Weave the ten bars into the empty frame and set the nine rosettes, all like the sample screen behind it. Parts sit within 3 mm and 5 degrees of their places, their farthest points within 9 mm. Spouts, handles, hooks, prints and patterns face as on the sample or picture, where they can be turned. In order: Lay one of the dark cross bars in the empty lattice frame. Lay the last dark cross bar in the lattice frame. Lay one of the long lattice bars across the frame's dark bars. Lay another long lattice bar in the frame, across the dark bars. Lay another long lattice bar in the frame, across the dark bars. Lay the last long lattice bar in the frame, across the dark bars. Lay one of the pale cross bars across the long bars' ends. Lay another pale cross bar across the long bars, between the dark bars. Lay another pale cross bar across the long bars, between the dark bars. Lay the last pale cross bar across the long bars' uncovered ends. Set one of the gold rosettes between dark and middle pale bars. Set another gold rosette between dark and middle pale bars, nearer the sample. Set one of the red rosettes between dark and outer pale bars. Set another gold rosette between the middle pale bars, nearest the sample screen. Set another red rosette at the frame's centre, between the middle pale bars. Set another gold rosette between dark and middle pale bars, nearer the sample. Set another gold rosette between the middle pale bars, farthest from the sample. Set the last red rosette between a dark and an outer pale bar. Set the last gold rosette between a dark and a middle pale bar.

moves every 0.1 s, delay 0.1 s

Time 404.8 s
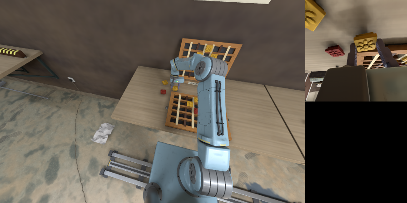C554 R540656397499598482600500493043e560566336

R510480470500502500500
R513488459500503500500
R514493453499503501500
R515496451499503501500
R516497451500503500500
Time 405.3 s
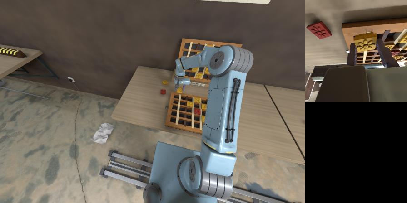C554 R547646377498598482599500489043e566546320

R516498450500503500500
R516499451499503500500
R516500450499503500500
R515500451500503500500
R515502450500503500500
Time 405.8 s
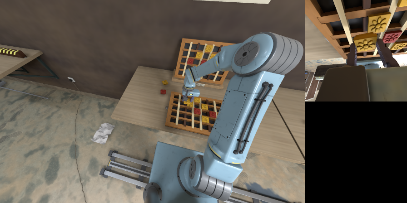C554 R555645349497598483599500483043e570533303

R516503451499503500500
R516504452499503500500
R514504454500503500500e506489477
R512505460500502499500
R510507469500502500500
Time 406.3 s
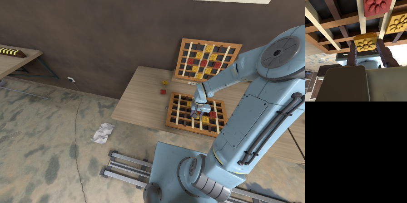C554 R563647325496598483597501478043e572527292

R506511481
R503512492
R501509498
R500505500
R500502500
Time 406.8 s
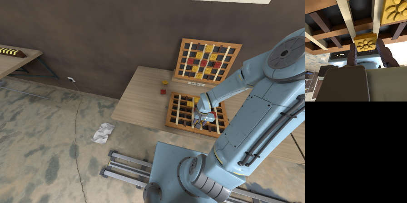C554 R566653316495598483597501476043e574527292

R500501500
hold
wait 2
R500503500
R500506500499501499500
R500506500
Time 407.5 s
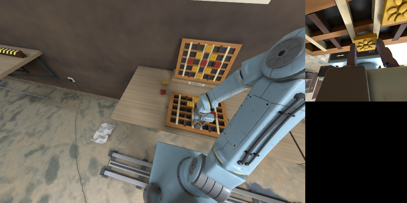C554 R566654316495598483597500476043e574528294

R500505500500500500500
R500505499
R500505500
R500506500
R500506500
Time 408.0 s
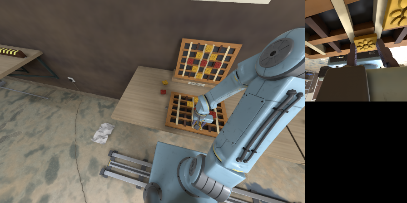C554 R566656316496598483597500475043e574530296

R500505500
hold
R500503500
R500502500
R500501500
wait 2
R500501500500500500510
R500501500500500500508
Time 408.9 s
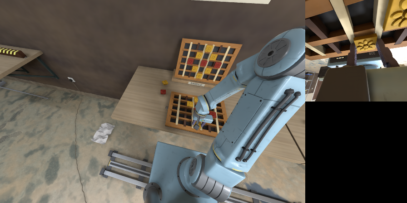C554 R566657316496598482597499475043e573530297

hold
hold
R500500500
R498500500
R498496501
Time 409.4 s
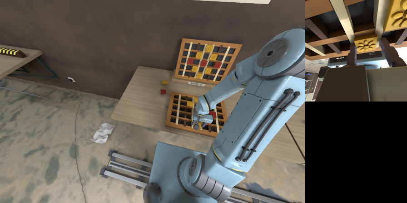C554 R566657316496598482597499475051e573530297

R498491501
R496487506
R490484514501498500500
R483486526502497500500
R476491535503497500500
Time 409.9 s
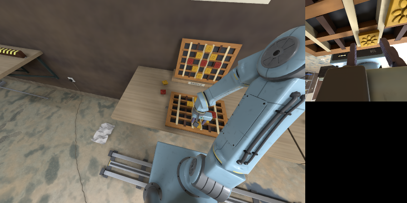C554 R563651321497599483597499477051e570527294

R471495542503496500500
R470497544503496500500
R470498545503496500500
R469499545503495500500
R469500545503495500500
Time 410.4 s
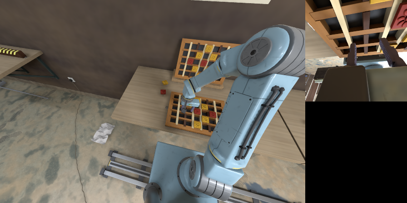C554 R547648344498599488599500484051e563533305

R469502545504496500500e488517525
R470504544504496500500e488519526
R470505544503496500500e485521526
R470506544503496499500e483523526
R470508544504496499500
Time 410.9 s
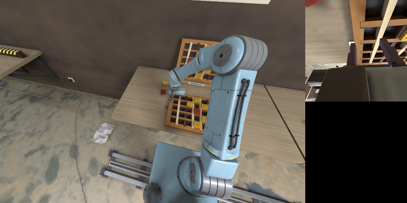C554 R530650368499600494600500493051e555544319

R472508541503496500500
R476507534503497500500
R482506527503498500500
R487505520502498500500
R492503513
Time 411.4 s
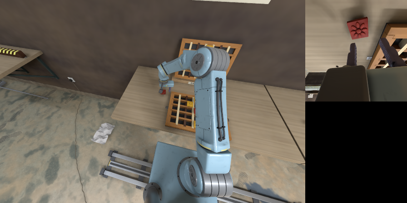C554 R517654386500600499600500499051e548554328

R495501507
R498500503
hold
hold
hold
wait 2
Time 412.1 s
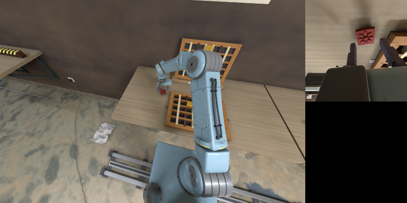C554 R515655390500600499600500499051e546557330

R500505500
R500510500500502500500
R500513500
R500513500
R500509500500501500500
R500505500
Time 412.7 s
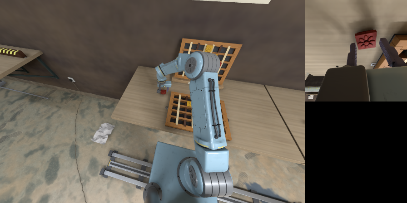C554 R515660390500600499600500497051e545559332

R500503500
hold
R500501500
R500500499500500500460
R500500499500500500460
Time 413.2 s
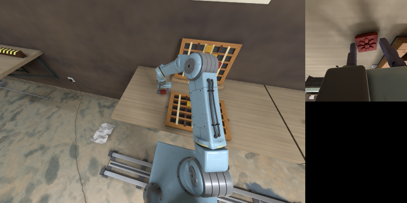C554 R515661390500600499600500497051e545560333

R500500500500500500460
R500500500500500500460
R500500500500500500490
R500500500500500500490
R500499500500500500490
R500495500
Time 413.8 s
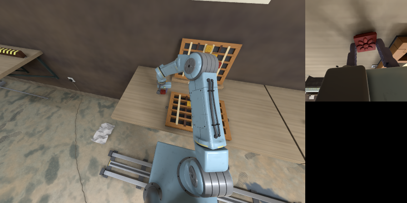C554 R515661390500600499600500497043e545560333

R500488500
R502477498
R505470494
R512474484500502500500
R520482474500504500500
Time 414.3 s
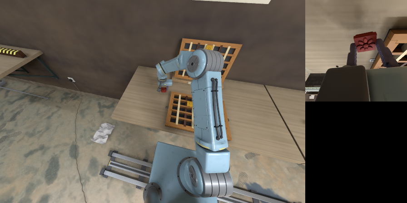C554 R516651388500600500600500496043e547551326

R528489464500505500500
R531494459500506500500
R532498458500506500500
R532500458499506500500
R531502458499506500500
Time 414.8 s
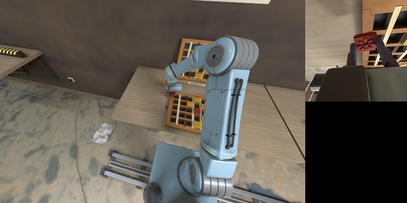C554 R532647367500600500599500486043e556537312

R530503460500506500500
R527505465500505500500
R522507472499504500500
R513511483
R505513493500501500500
